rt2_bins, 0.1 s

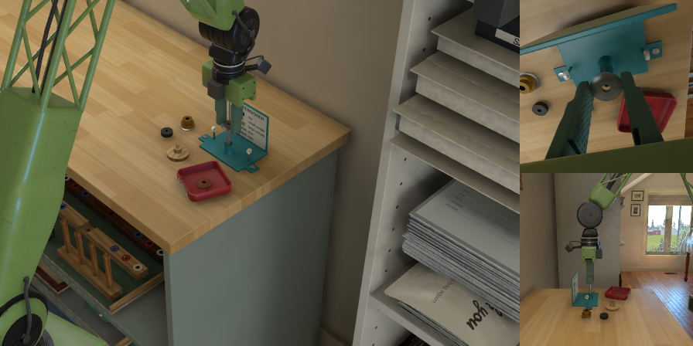R 685 -54 69, 0 0 -100, -24 -97 0, 32. Camera -538 -833 1130, 67 39 -63, 52 -86 3

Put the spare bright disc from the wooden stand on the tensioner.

0 128 128 126 128 128 128 196
